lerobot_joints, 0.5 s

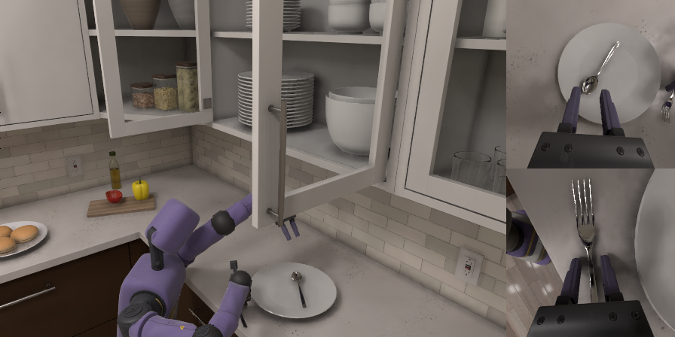R joints 111 28 -85 111 -65 68 -35, 308 50 18, -14 48 -87, 89 44 9, 26. L joints 142 -7 106 60 89 104 -95, 476 230 186, 45 -44 -78, -78 -62 -10, 25. Torso joints 236. Camera 487 -985 878, -12 93 -34, 99 12 0
{"right_j1.pos": 110.7, "right_j2.pos": 27.8, "right_j3.pos": -85.3, "right_j4.pos": 110.6, "right_j5.pos": -65.4, "right_j6.pos": 68.2, "right_j7.pos": -35.3, "right_grip.pos": 38, "left_j1.pos": 142.2, "left_j2.pos": -7.4, "left_j3.pos": 106.4, "left_j4.pos": 59.7, "left_j5.pos": 88.9, "left_j6.pos": 103.7, "left_j7.pos": -95.0, "left_grip.pos": 37, "t1.pos": 236.0}

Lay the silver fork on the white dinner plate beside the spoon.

{"right_j1.pos": 110.6, "right_j2.pos": 27.6, "right_j3.pos": -85.3, "right_j4.pos": 110.4, "right_j5.pos": -65.4, "right_j6.pos": 68.2, "right_j7.pos": -35.3, "right_grip.pos": 0, "left_j1.pos": 142.1, "left_j2.pos": -7.4, "left_j3.pos": 106.4, "left_j4.pos": 59.7, "left_j5.pos": 88.9, "left_j6.pos": 103.7, "left_j7.pos": -95.0, "left_grip.pos": 37, "t1.pos": 236.0}
